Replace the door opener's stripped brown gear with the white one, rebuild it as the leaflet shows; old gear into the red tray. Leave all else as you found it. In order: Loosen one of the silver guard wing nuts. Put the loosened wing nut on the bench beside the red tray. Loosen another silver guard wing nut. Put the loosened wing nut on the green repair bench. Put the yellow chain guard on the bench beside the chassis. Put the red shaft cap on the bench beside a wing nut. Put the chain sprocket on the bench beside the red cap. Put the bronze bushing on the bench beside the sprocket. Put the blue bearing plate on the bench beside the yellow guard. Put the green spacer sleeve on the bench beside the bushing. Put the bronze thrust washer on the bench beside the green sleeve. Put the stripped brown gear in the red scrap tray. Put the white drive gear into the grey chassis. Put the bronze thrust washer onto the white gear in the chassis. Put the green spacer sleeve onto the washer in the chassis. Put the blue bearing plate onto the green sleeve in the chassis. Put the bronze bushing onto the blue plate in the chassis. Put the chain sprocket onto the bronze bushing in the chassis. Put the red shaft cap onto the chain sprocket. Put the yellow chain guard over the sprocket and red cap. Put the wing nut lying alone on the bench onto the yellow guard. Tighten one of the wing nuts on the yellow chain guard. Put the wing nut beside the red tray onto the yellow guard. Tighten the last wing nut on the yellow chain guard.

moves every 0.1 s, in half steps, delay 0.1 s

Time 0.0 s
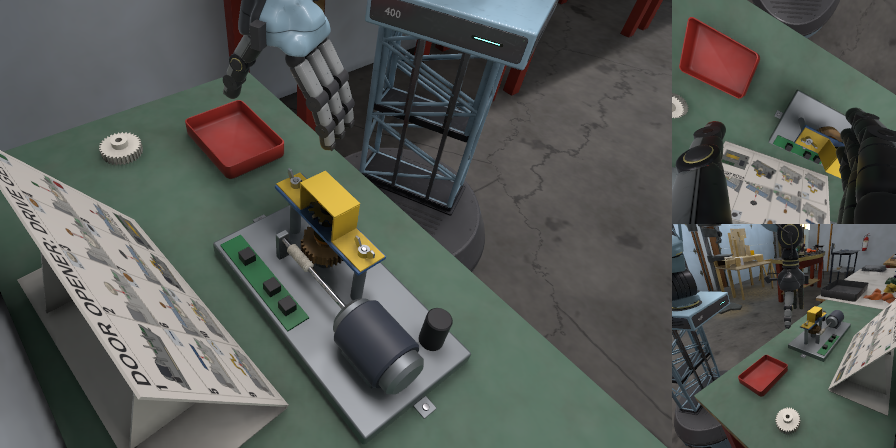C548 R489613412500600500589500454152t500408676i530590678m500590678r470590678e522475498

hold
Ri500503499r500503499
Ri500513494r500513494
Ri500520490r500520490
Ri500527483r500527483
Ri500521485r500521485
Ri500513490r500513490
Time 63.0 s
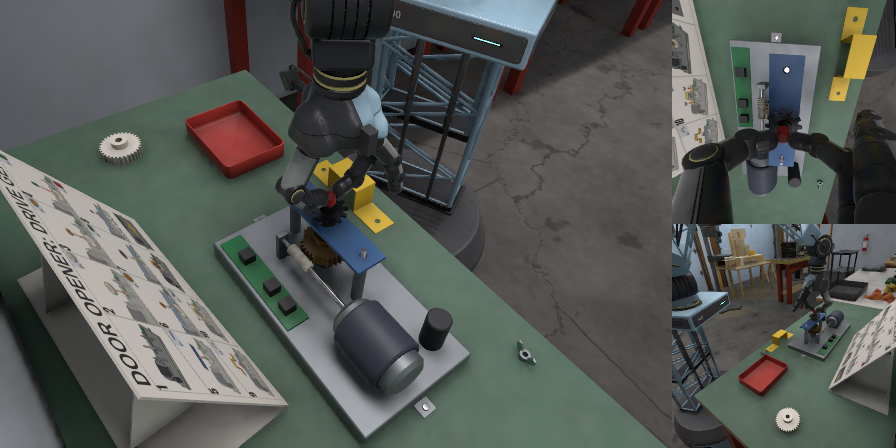C548 R507624376500600500579500562011t500481658i530603674m500515661r470595676e504494475

R529450491
R557450480
R585476469
R596508464
R598542464t500517490m500471480
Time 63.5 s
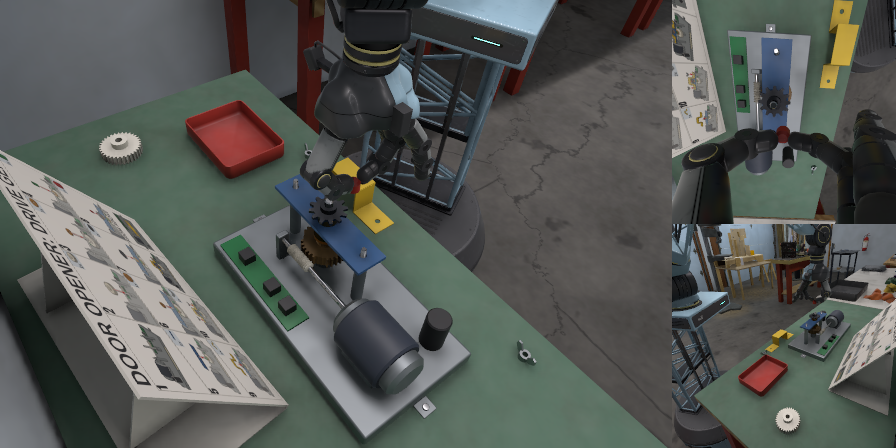C548 R517614373500600499579500562011t500481658i530603674m500515661r470594676e510491475

R595560467
R591568469e519536436
R587570468e521540435
R587570468e525542434
R589570470
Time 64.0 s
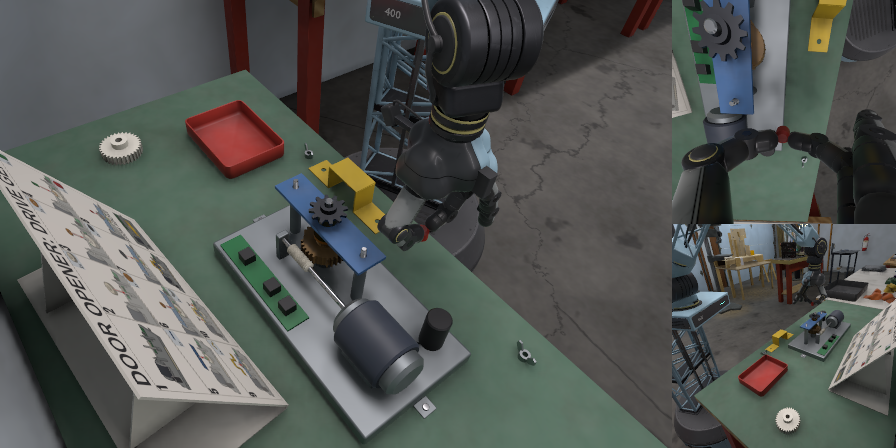C548 R541629364500600500579500561011t500481659i530603674m500515661r470594676e516499459

R589570470
R587572468
R587572468
R584574471
R572574474
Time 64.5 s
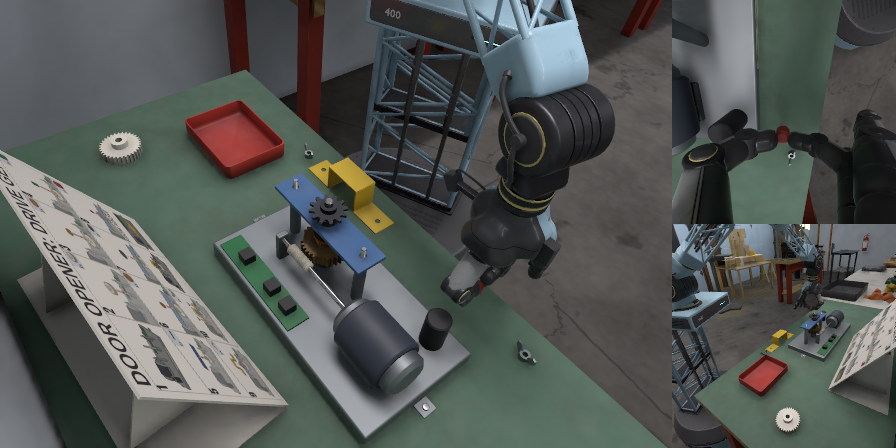C548 R563647356500600500579500562011t500481659i530603674m500515661r470594676e526511441

R553574481
R528558489
R510538498
R500520500
R498512500
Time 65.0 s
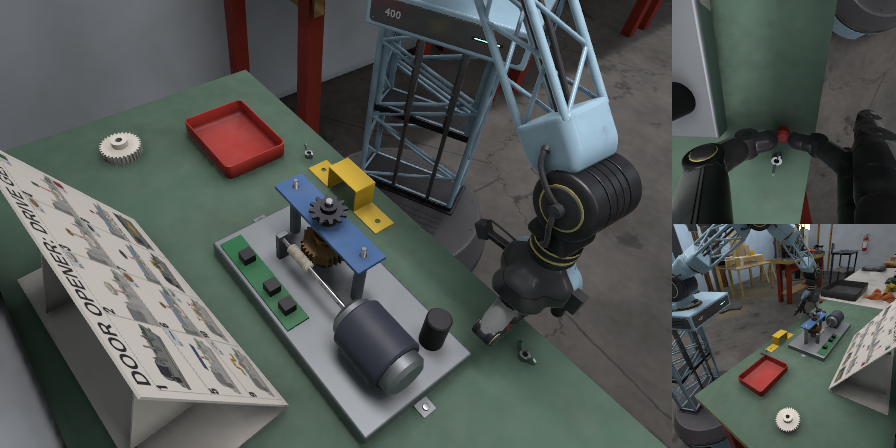C548 R575663351500600500579500562011t500481659i530603674m500515661r470594676e533521430

hold
hold
R500500500
hold
hold
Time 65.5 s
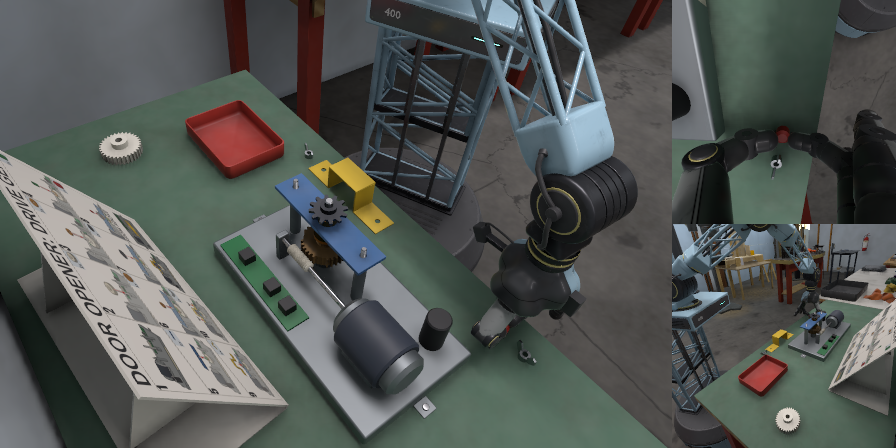C548 R575664351500600500579501562011t500481659i530603674m500515661r470594676e533522430

hold
R498502500t500516491m500474482
R499504502500502500500t500507496i500502499m500487493
Rt500499500i500501500m500499500
R499504502502500500500m500501500
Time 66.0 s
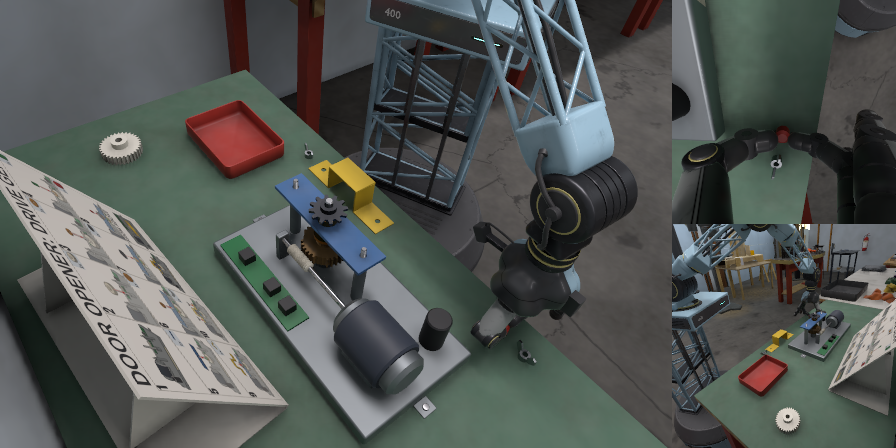C548 R575665351500600499579501561011t500480658i530603674m500515661r470594676e533522430

Rt500499500
Rt500499501i500499501m500501500
R500502500500502500500t500498500i500501499m500502500r500504498
Rt500494500i500506496m500507500r500509496
Rt500490501i500513491m500511499r500516491
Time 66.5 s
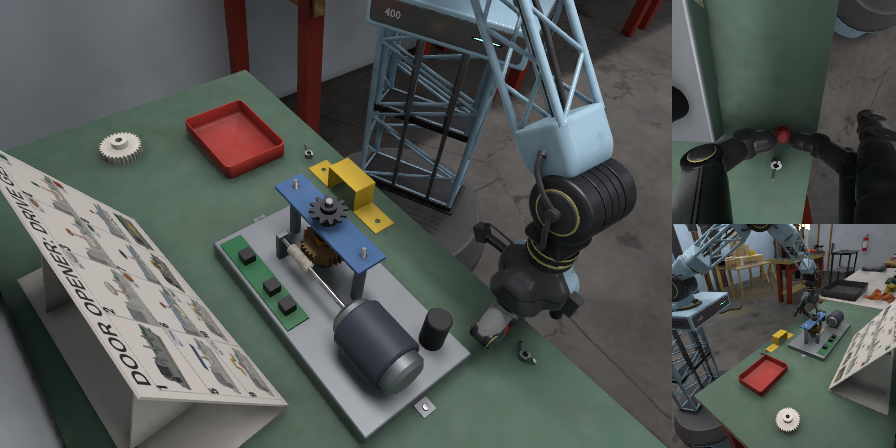C548 R575665351500600500579500561015t500478658i530603673m500517661r470596675e533522430

Rt500492500i500514490m500507499r500516490
Rt500498499i500513490r500516489
R498496500t500501499i500510492r500512492
R498482500t500502500i500507494m500499500r500509494
R496462501t500502500r500506495
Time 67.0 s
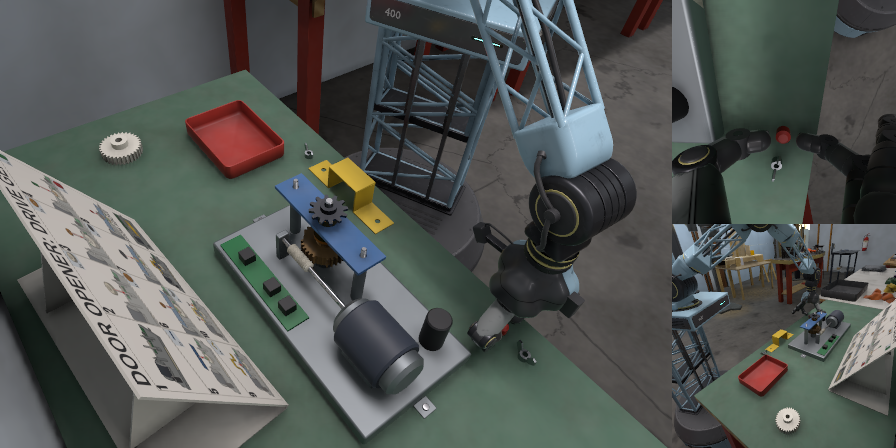C548 R575665351500600500579500561030t500472657i530622659m500525660r470620661e533522430

R481436507
R463420515t500501500i500501499r500503498
R442412523r500504496
R428414526r500502498
R422416527r500501499
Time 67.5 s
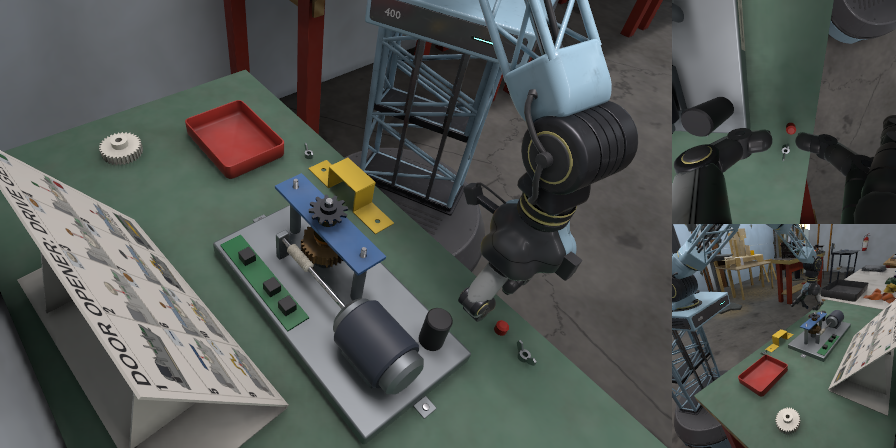C548 R566647355500600499579500561028t500474658i530624657m500524660r470624657e529512439

R418418528500498500500
R418416528
R419418530
R417422531
R413430532
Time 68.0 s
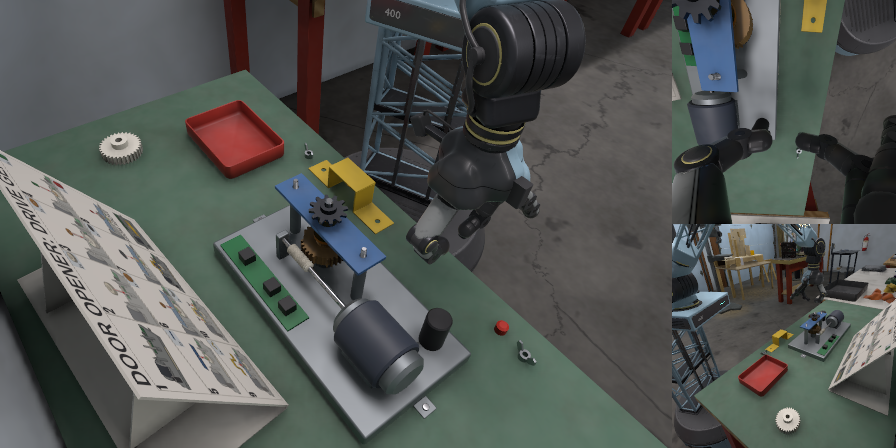C548 R546626362500600499579501562028t500474658i530624657m500524660r470625657e520498457

R403444534
R396462536
R392486539
R392504539
R405526533
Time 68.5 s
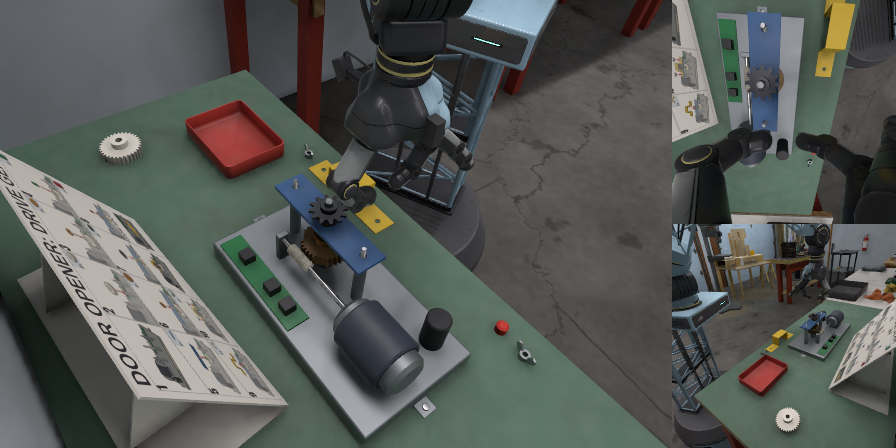C548 R520616372500600499579500562028t500474658i530624657m500524660r470625657e512491472

R424540527
R456552515
R483552506
R500540500
R502520500
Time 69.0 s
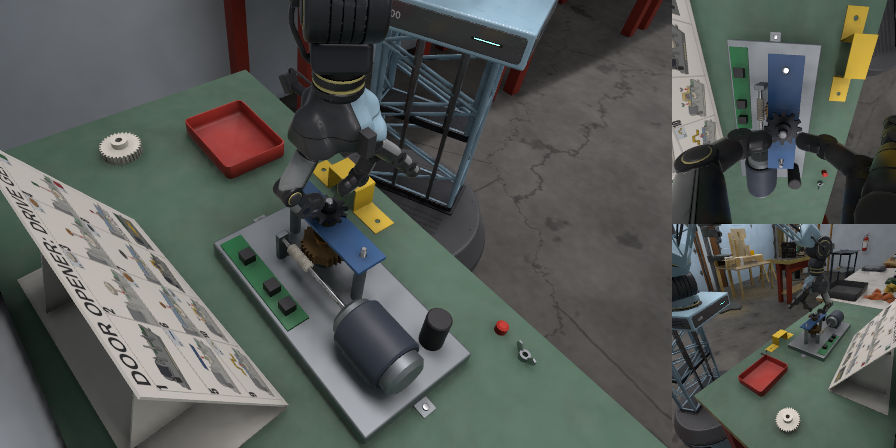C548 R507627376500600500579500561028t500474658i530624657m500524660r470625657e504495474

R500506500
hold
hold
Rt500501500m500498500
Rt500505500m500495500
hold
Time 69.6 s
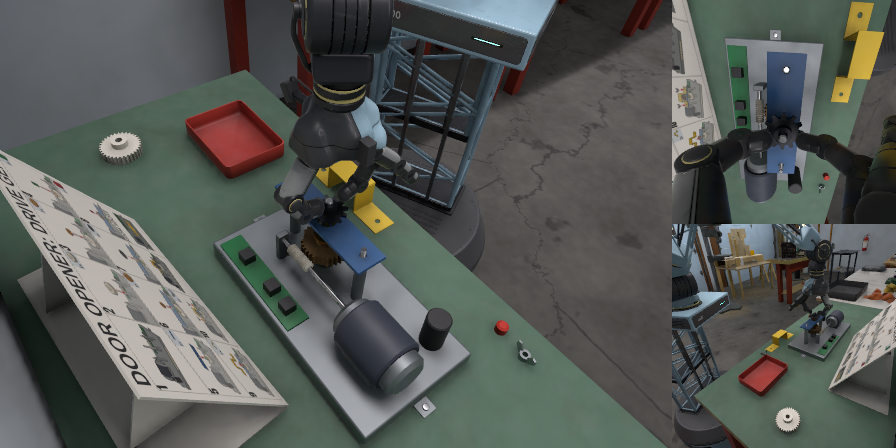C548 R507628376500600500579500561027t500474658i530624657m500524660r470625657e504496473

Rt500504500m500495500
Rt500503500m500495500
Rt500498500m500495500
Rt500499500m500499500
Rt500502499i500498501m500496498r500498502
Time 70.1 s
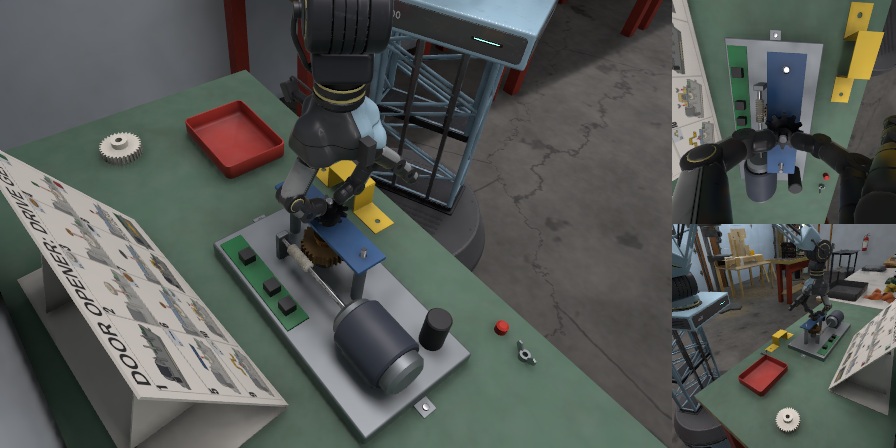C548 R507628376500600500579500561016t500478658i530624657m500518661r470625657e504496473

Rt500505498i500493506m500493496r500493506
Rt500506496i500492506m500490494r500493506
Ri500492506r500492506
Rt500508496i500492506m500489494r500492506
Ri500492505r500492506
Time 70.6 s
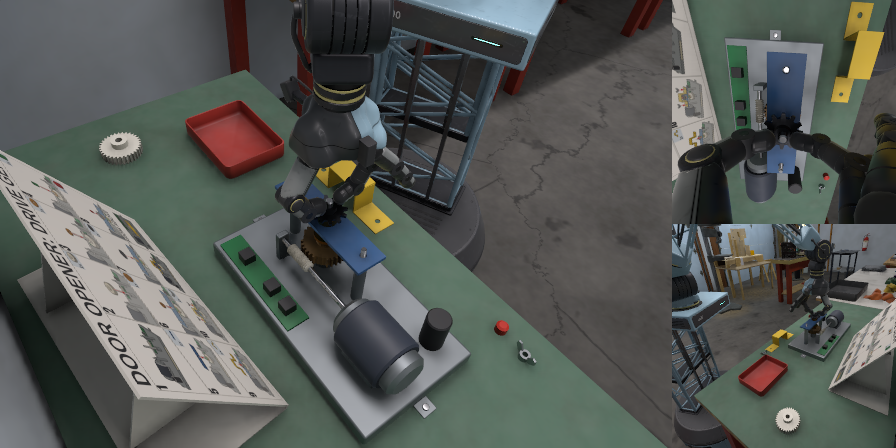C548 R507628376500600500579500561016t500477658i530616663m500517660r470617663e504496473

Ri500492505r500492505
Ri500492505r500492505
R500496500i500492505r500492505
R500484500i500492504r500492505
R500470500i500492504r500493504e499492513
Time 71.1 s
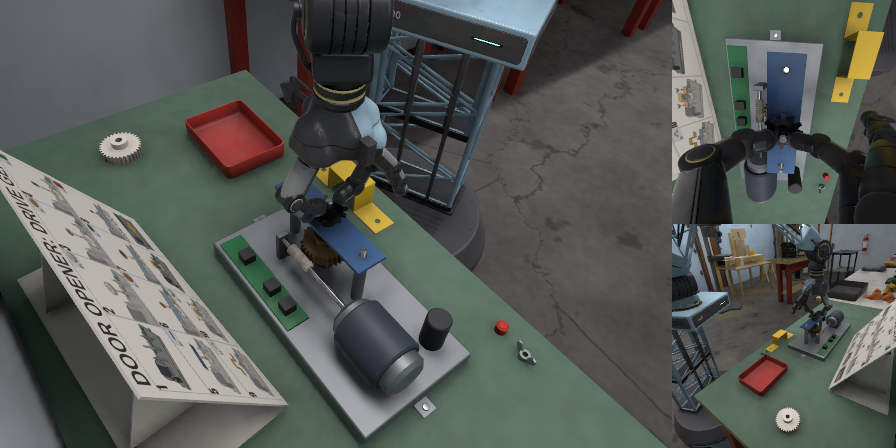C548 R507628376500600500579500561016t500478658i530604671m500517660r470605671e504496473

R500450500i500493503r500496502
R504438499
R530440495
R557454488i500499501r500498500
R582476480
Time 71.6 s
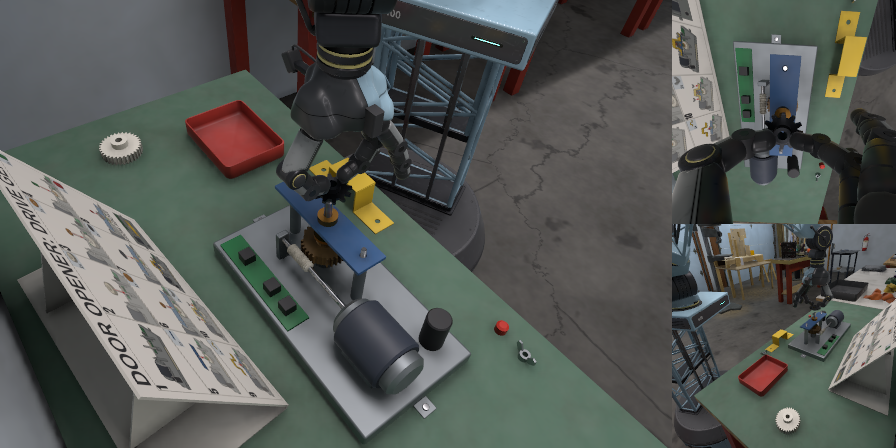C548 R509616376500600499579500561016t500478658i530595676m500517660r470598675e506491477

R595496477r500497501
R599520476
R595538477
R586556481
R578568483
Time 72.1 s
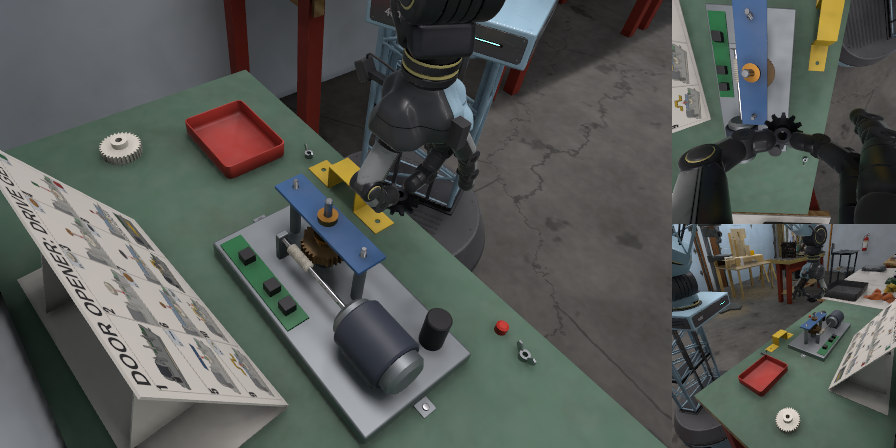C548 R532617370500600500579500561016t500478658i530594676m500517660r470595676e515491469

R572574484
R570578483
R568578483
R568578485
R567578486
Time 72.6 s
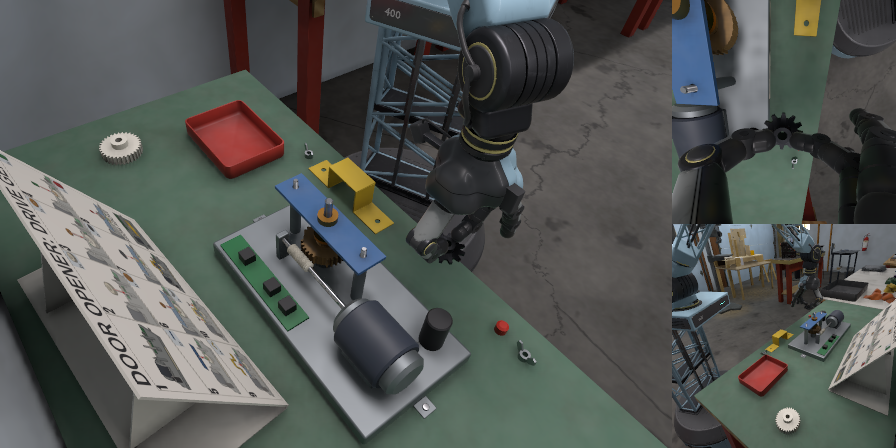C548 R551636365500600500579500561016t500478658i530594676m500517660r470595676e520500454

R564580484
R552578487
R539574490
R520556497
R506538501
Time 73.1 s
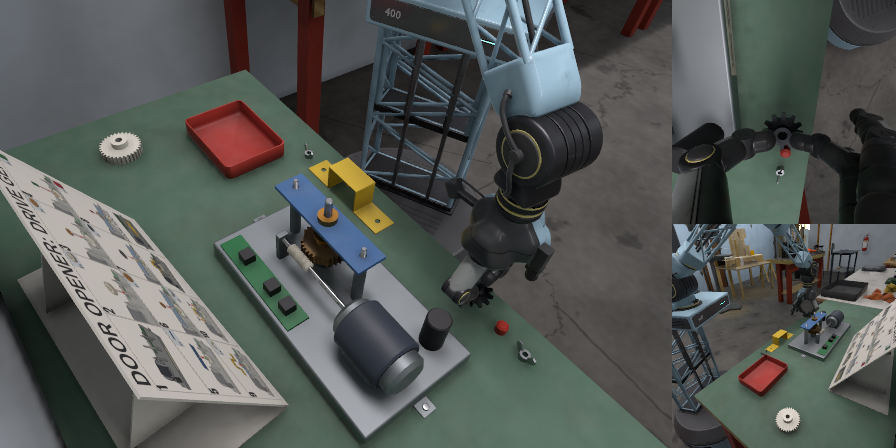C548 R565656362500600500579500561016t500478658i530594676m500517660r470595676e527511440

R500520500
R498510500
R498504500
hold
hold
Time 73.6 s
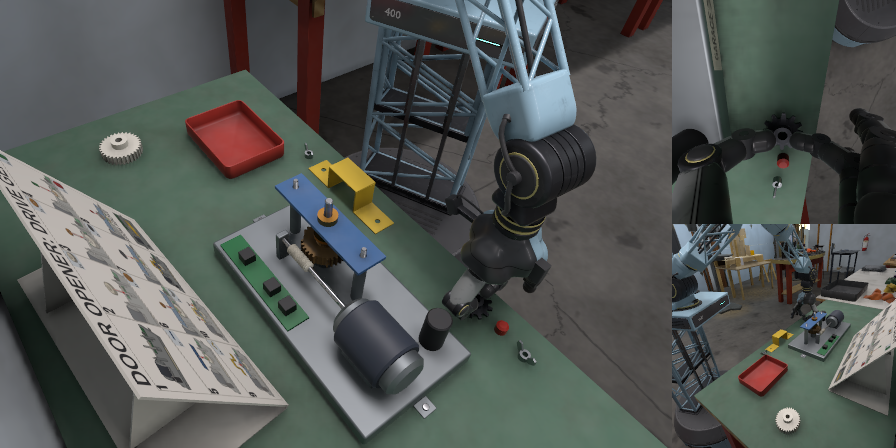C548 R566662362500600499579501561016t500478658i530594676m500517660r470595676e528514437

R500502502t500506497m500491496
R500502502502502500500t500502499m500497499
Rt500499500m500501500
hold
Rt500499500
Rt500498500m500502500
Rt500496500m500504500
Rt500495500i500510495m500506500r500510495
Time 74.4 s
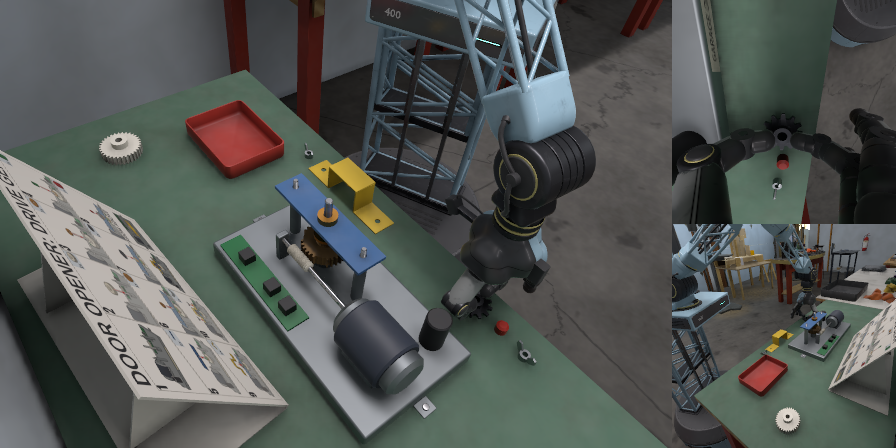C548 R566662362500600500579500561018t500477658i530594676m500518660r470595676e528514437

R500492500t500498500i500517491r500517491
R500480500t500502500i500517490m500501500r500517490
R492456502t500499500i500516489m500502500r500516489
R481432505t500497500i500514490m500504500r500514490
R465414509i500511492r500510492
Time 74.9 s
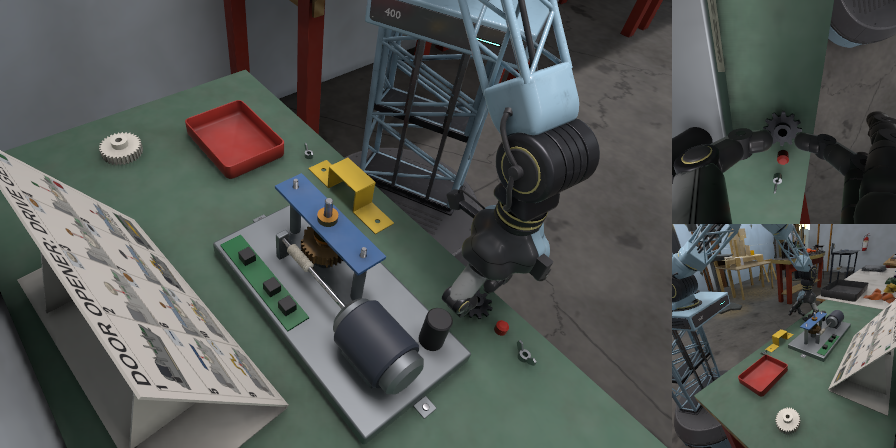C548 R566658362500600500579500561026t500474658i530613666m500523660r470614666e528512439

R453410511r500506495
R447408511i500502498
R443408512e472458560
R442410514500500500500i500502498e472460562
R438414515i500503497
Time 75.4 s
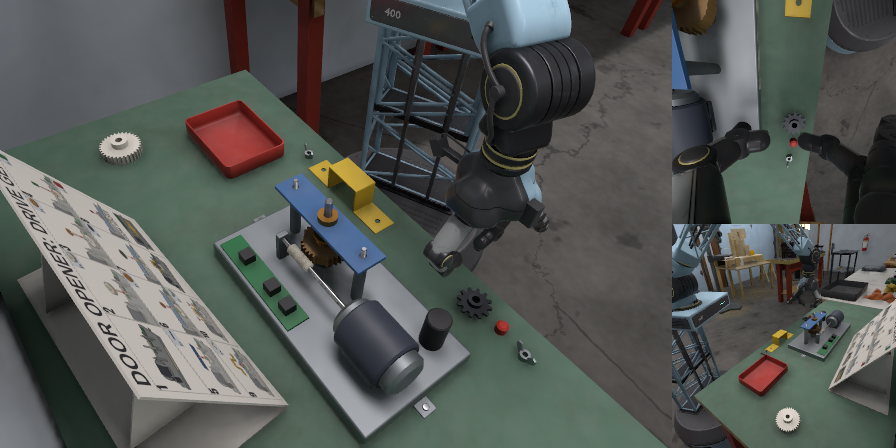C548 R555636365500600500579500561033t500471658i530622659m500527660r470625657e522500454

R428424518
R416438519
R404458521
R400476522502498500500i500504496
R397490523
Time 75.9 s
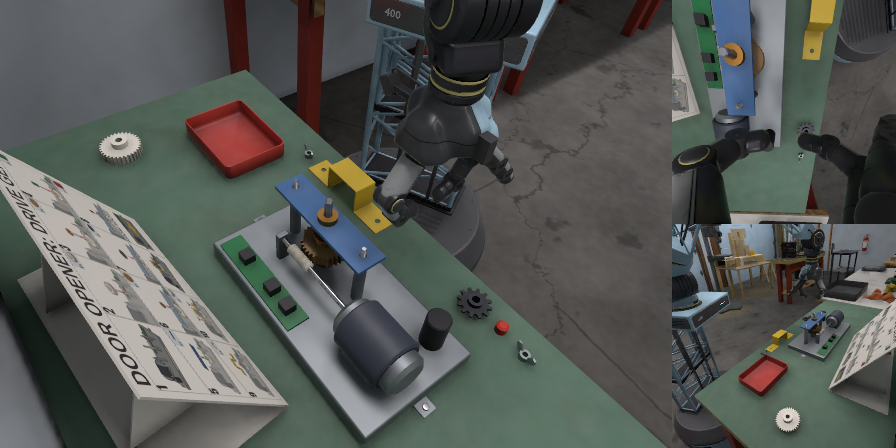C548 R535618369500600499579500561033t500471658i530622659m500527660r470625657e516492468

R395500524
R403514524
R418528520
R448544513
R477556506
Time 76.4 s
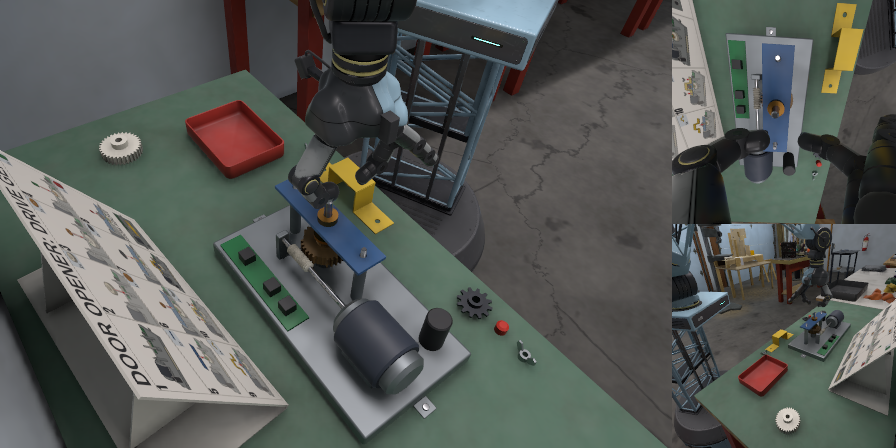C548 R510619375501600500579500562033t500471658i530622659m500527660r470625657e506493476

R496558501
R502550500
R500534500
R500520500
R500508500
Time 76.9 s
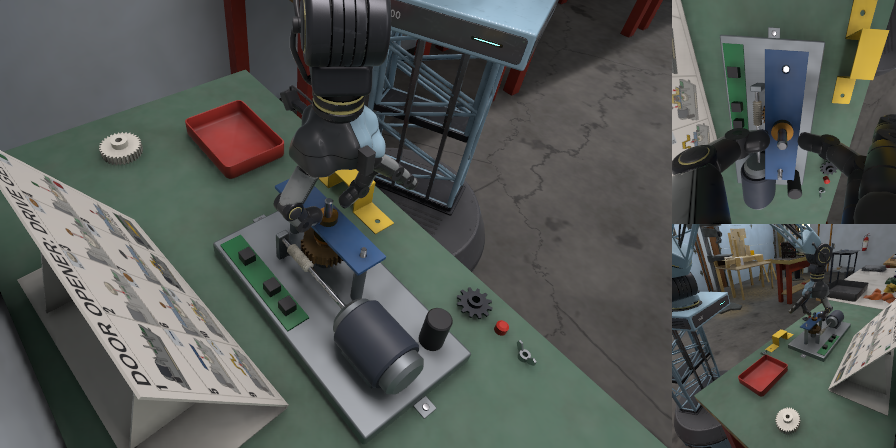C548 R507632376500600500579499562033t500471658i530622659m500527660r470625657e502498471

hold
R500500500i500503498m500499500
Rt500504500m500496500
Rt500505500m500495500
Rm500495500
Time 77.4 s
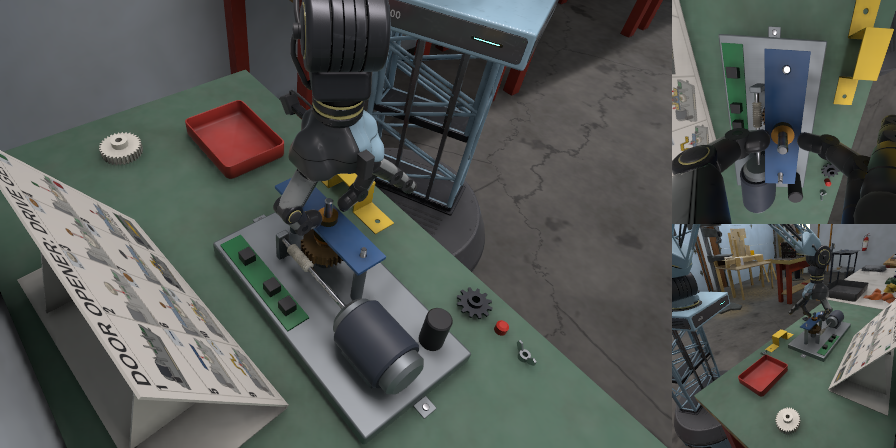C548 R507633376500600500579500562031t500471658i530624658m500526660r470625657e502498471

Rt500503500m500495500
Rt500503500m500495500
Rt500503500m500495500
Rt500500499i500499501m500497498r500499501
Rt500503498i500495505m500493496r500495504
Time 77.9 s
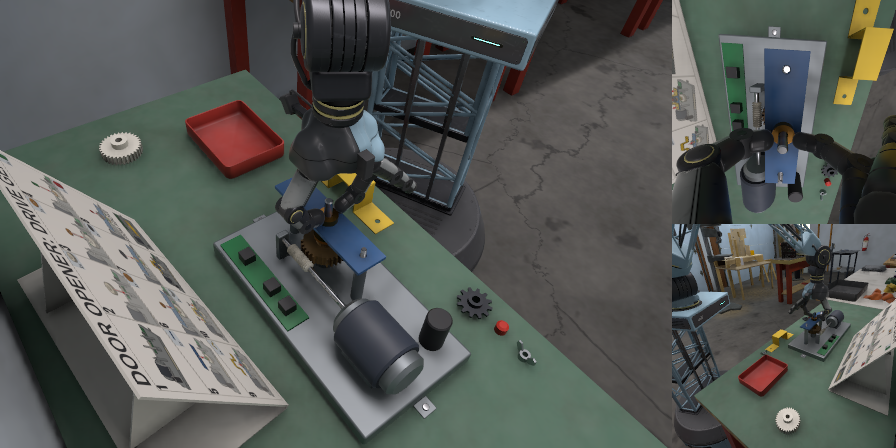C548 R507633376500600500579500562022t500475659i530625657m500520661r470625657e502498471

Rt500505496i500493506m500489494r500493506
Ri500493506r500492506
Rt500507496i500492506m500488494r500492506
Ri500492506r500492506
Ri500492506r500492505
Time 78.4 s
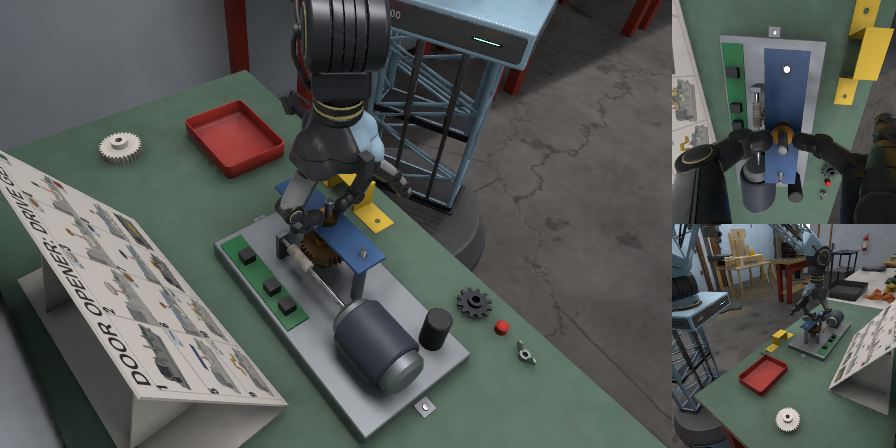C548 R507633376500600500579500562022t500475658i530616664m500520660r470616664e502498471

Ri500492505r500492505
Ri500493504r500492505
R500486500i500495503r500492505
R500466500i500494503r500492505
R500440500
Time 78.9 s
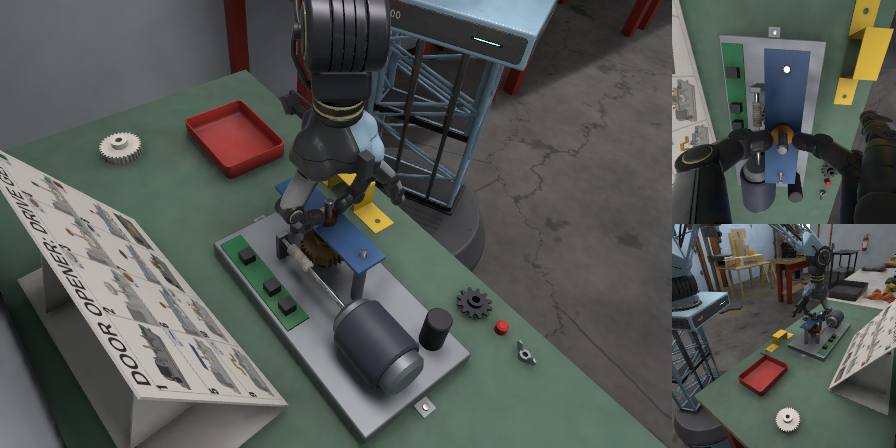C548 R507633376500600500579500562022t500475658i530605672m500520660r470603672e502498471

R500422502
R515418501i500496502r500499500
R539428499
R567466496i500496502r500499500
R583512494r500498501
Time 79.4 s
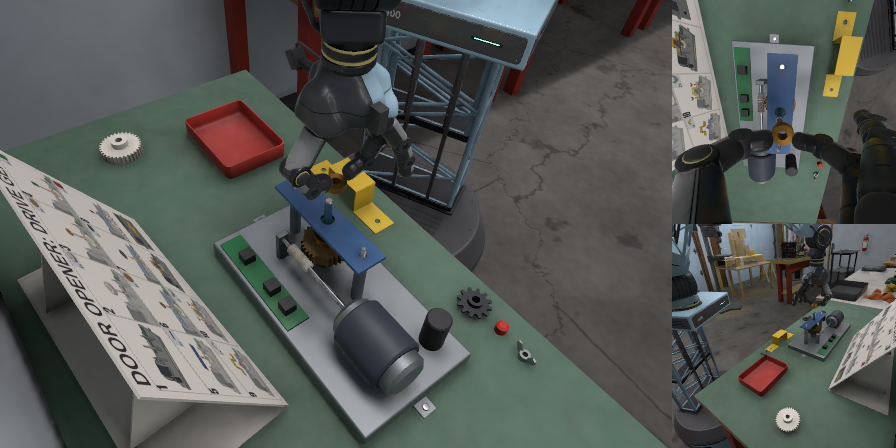C548 R511615376500600500579500562022t500475658i530598675m500520660r470598675e508491478

R585554496
R581572495
R577578496
R575580496
R573582496
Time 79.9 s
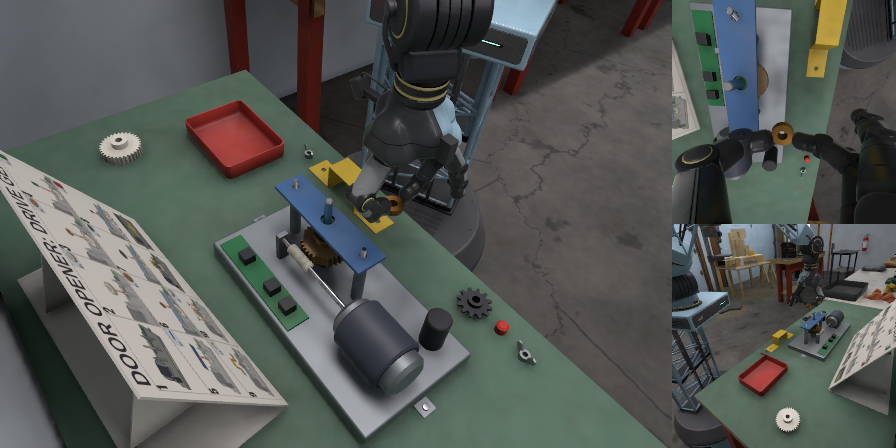C548 R531626374500600500579500562022t500475658i530596676m500520660r470596676e514493468

R573580496
R573580496e519534444
R571582497e523538441
R561582497e525540442
R551580498e524538447
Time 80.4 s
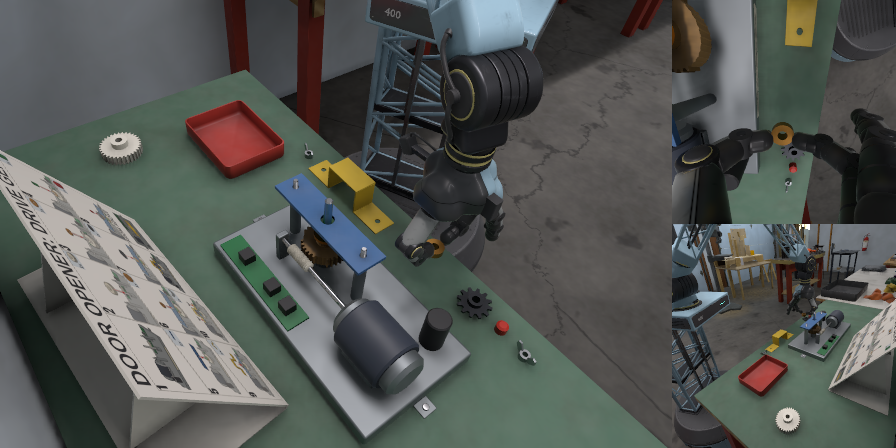C548 R550648373500600501579500562022t500475658i530596676m500520660r470596676e519502453

R531564499e517532459
R512546499e508524473
R502526500e501514487
R500516502e501508494
Re500502498
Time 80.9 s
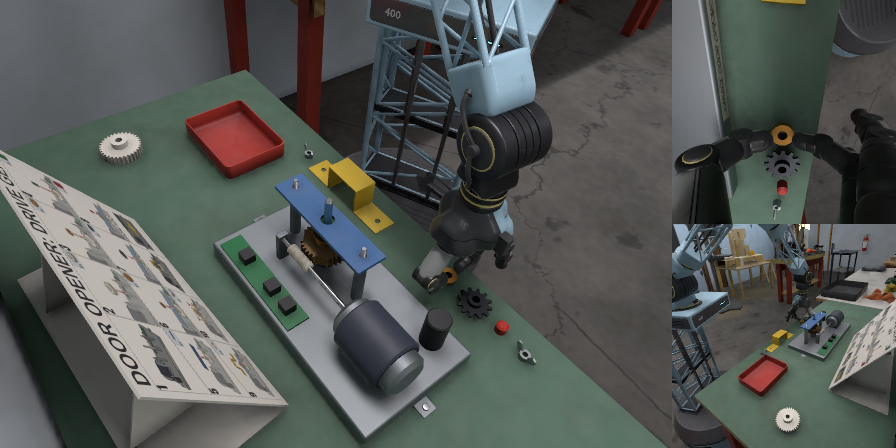C548 R557663373500600500579500562022t500475658i530596676m500520660r470596676e522509444

R498502500
hold
hold
R500500500
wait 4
Rt500504498m500493497
R498502500500502500500t500501500m500499500
Rt500499500m500501500
hold
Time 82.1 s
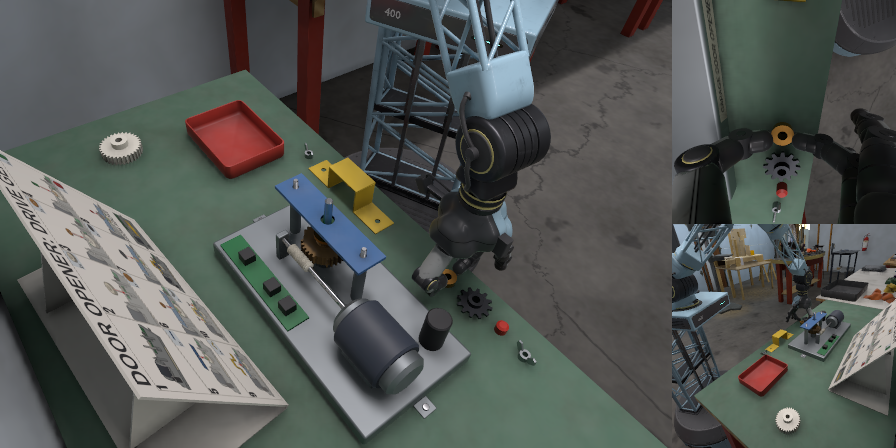C548 R557663373500600500579500561022t500475658i530596676m500520660r470596676e522510444

Rt500498500m500502500
Rt500498500
Rt500495500m500505500
R500498500t500496500i500514492m500506500r500514492
R500488500t500498500i500520488r500520488
R498472500t500501500i500522486m500501500r500520487
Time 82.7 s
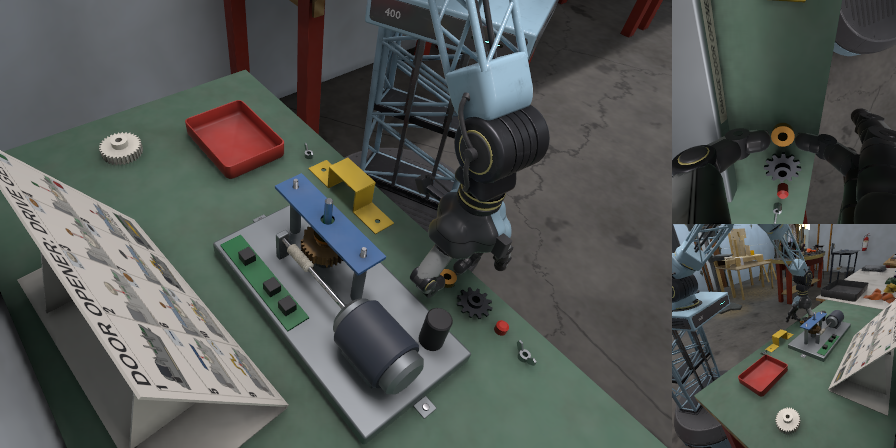C548 R557664373500600500579500561031t500471658i530599675m500525660r470599675e522510443

R486446501t500498500i500515489m500503500r500515489
R472424503t500495500i500509493m500506500r500510492
R455410503t500491503i500504496m500509502r500506495
R443408504500500500500t500490507i500505496m500510507r500504497
R437408503
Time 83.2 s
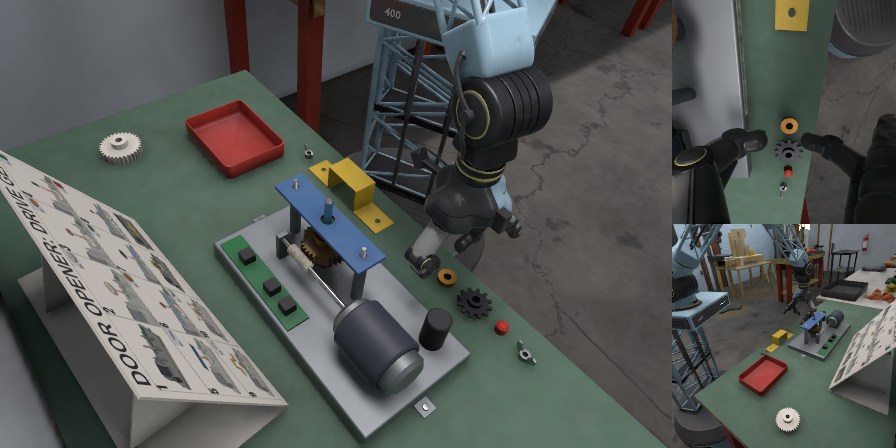C548 R552649373500600500579500561043t500466658i530621660m500532661r470622659e520502453

R437408503
R435410504
R433412504
R427420504
R418430503
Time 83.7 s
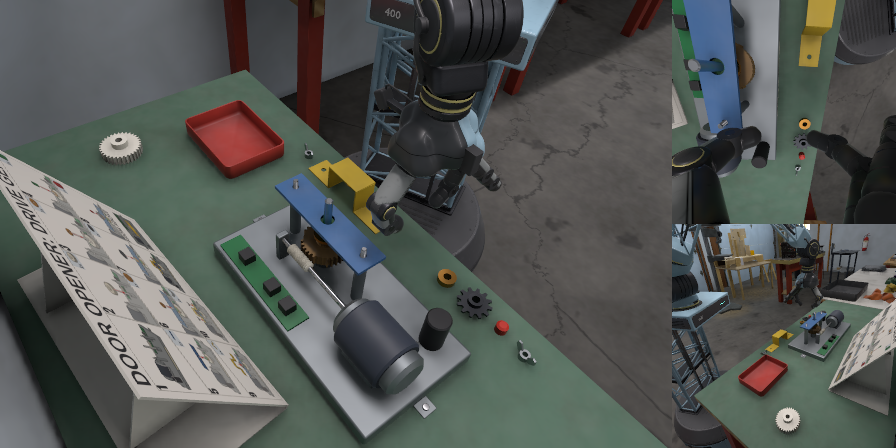C548 R536626374500600499579500561057t500459665i530625657m500539667r470625657e515492468

R404456505t500499500
R399486506
R407520506
R429544503500498502500
R459568502t500501500
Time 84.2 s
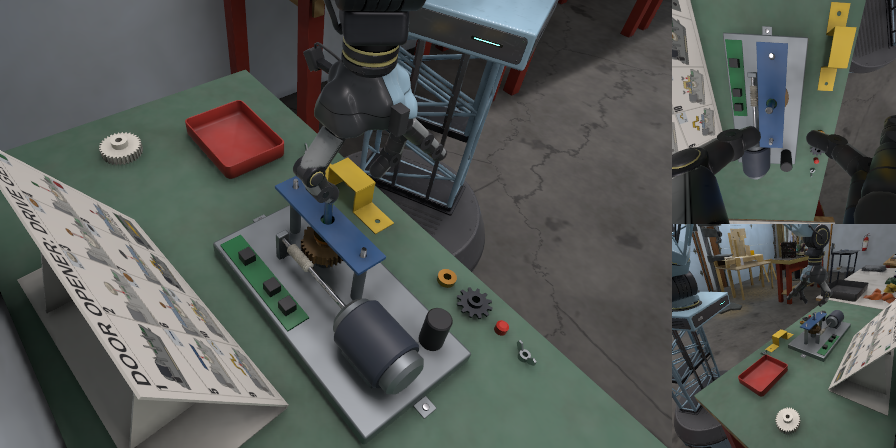C548 R513617376500600500579500561058t500458665i530625657m500539667r470625657e508491477

R488582501
R500582500
R502566500
R500542500
R502522501
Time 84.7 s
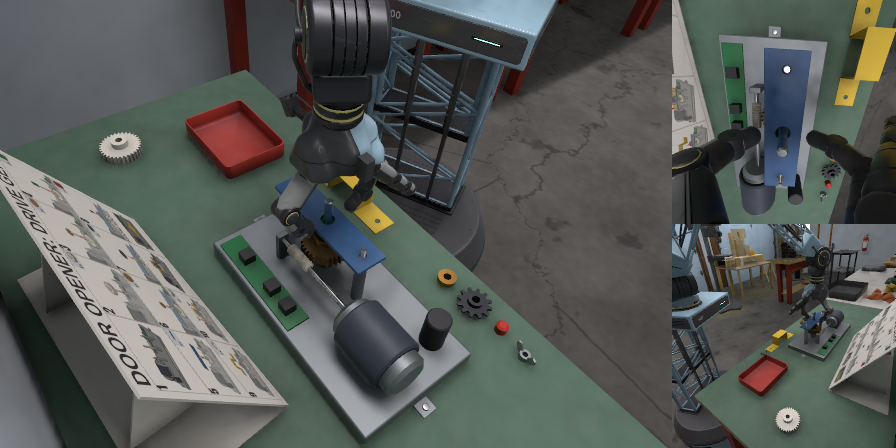C548 R507635376500600500579500562058t500458665i530625657m500539667r470625657e502499470

R500506500
hold
hold
Rt500504495m500496495
Rt500505493m500495493
Rm500496494
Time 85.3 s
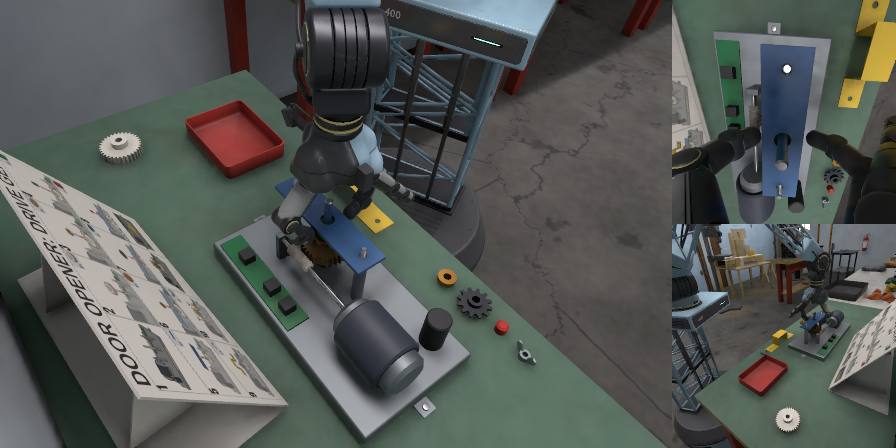C548 R507638376499600500579501562055t500460664i530625657m500538666r470625657e502500469

Rt500501500m500496497
Rt500497504m500496499
Rt500498504m500499500
Rt500505501i500497503m500492497r500498502
Rt500512497i500493506m500484493r500495505
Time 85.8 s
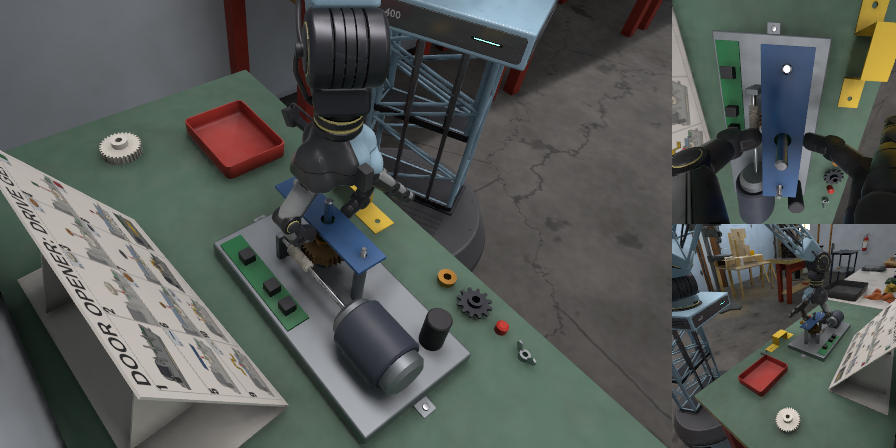C548 R508638376499600500579500562049t500460662i530625657m500533660r470625657e502500469

Rt500515495i500493506m500479490r500491508
Ri500492506r500492507
Rt500515492i500492506m500479492r500492506
Ri500492506r500492506
Ri500492505
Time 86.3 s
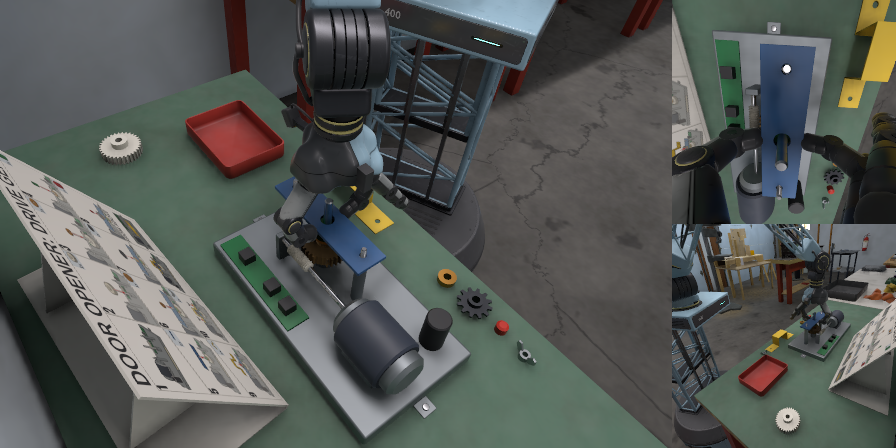C548 R507639376499600500579501562044t500463662i530615665m500530659r470614666e502500469

Rt500514493i500492505r500498501
Ri500493504
Rt500513494i500492504m500478491
Rr500497502
R500494502i500494503r500495503
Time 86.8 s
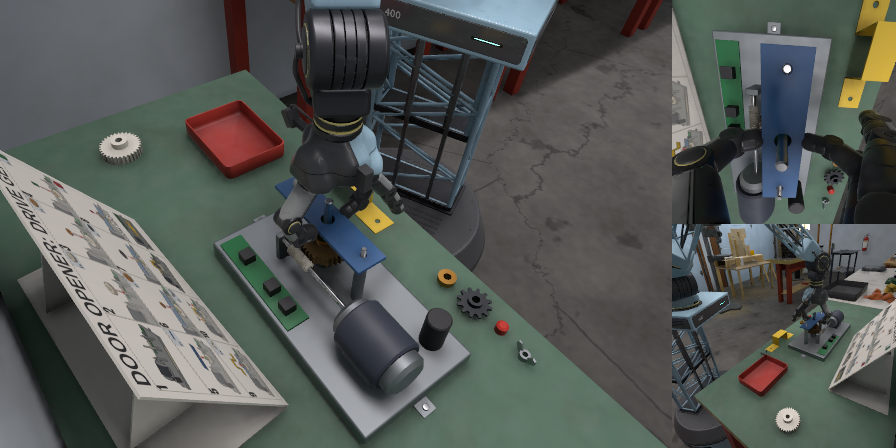C548 R507639376499600500579500562044t500464660i530603673m500531659r470608670e502500469

Ri500494503
hold
hold
R500478500i500499500r500498501
R500454500
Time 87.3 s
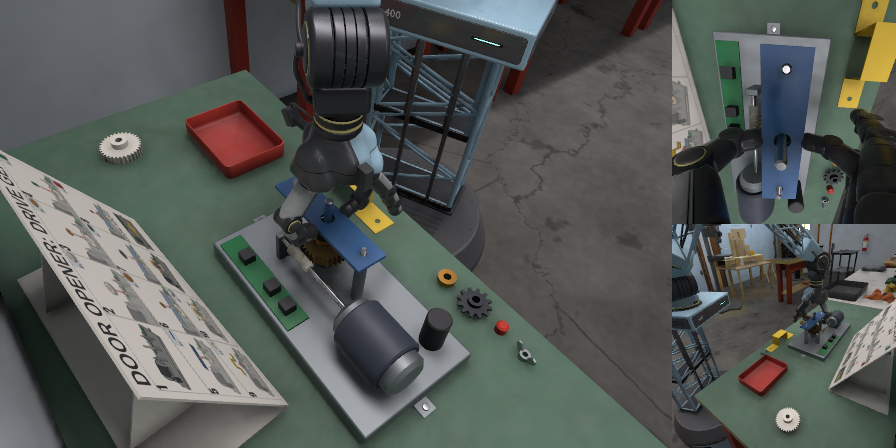C548 R507638376499600500579500562044t500463661i530595676m500530659r470603673e502500469

R500428500
R503416505
R508426523r500498501
R512450549501500498500
R518492572
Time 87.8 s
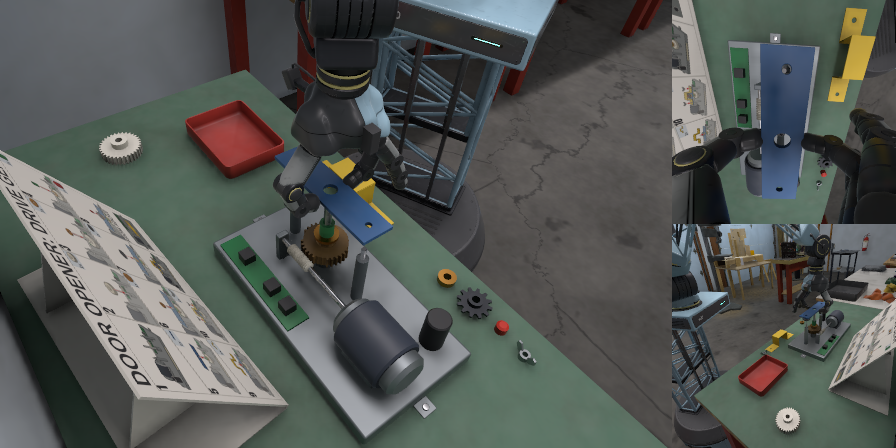C548 R508623378499600499579501562044t500463660i530594676m500530659r470601674e506492476

R519526584501502498500
R523550587
R520556584503500497500
R520558582503500497500e492496516
R520560582e493498514
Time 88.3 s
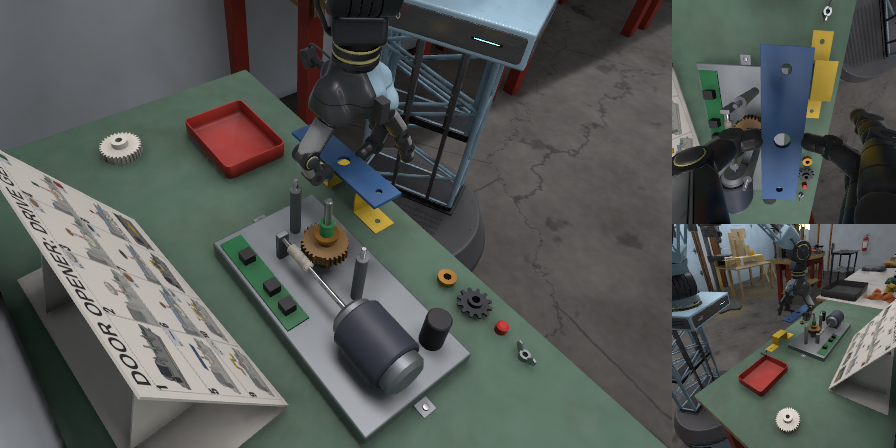C548 R513629398501600500579499561044t500463660i530594676m500530659r470600675e509486486

R520562582501500498500e496500507
R520564575501500498500
R516564564
R512562549
R506550525502500500500
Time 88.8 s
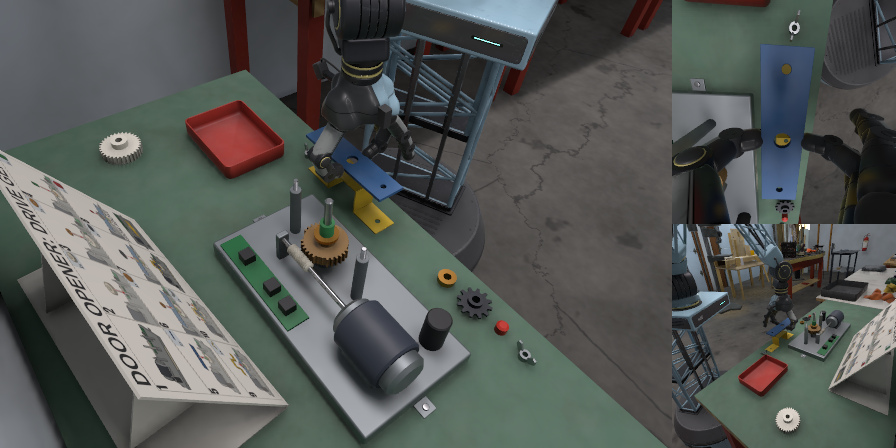C548 R518646417503600502579497561044t500463660i530594676m500530659r470600675e507486487

R502534508
R500518500
R500510502
hold
hold
